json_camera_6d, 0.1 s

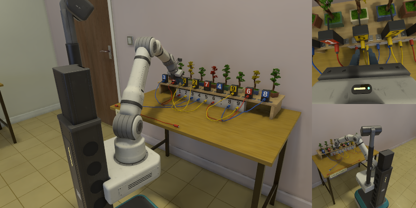R 179 -159 1566, 44 60 67, 72 22 -66, 26. Base. Camera 568, -4 -93 -36
{"arm": {"position": [0.179, -0.159, 1.566], "rotation": [0.540, -0.773, 0.334, 0.719, 0.217, -0.660], "gripper": 0.026}, "base": [0.000, 0.000, 0.000]}

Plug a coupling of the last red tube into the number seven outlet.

{"arm": {"position": [0.156, -0.151, 1.524], "rotation": [0.615, -0.746, 0.257, 0.616, 0.250, -0.747], "gripper": 0.026}, "base": [0.000, 0.000, 0.000]}
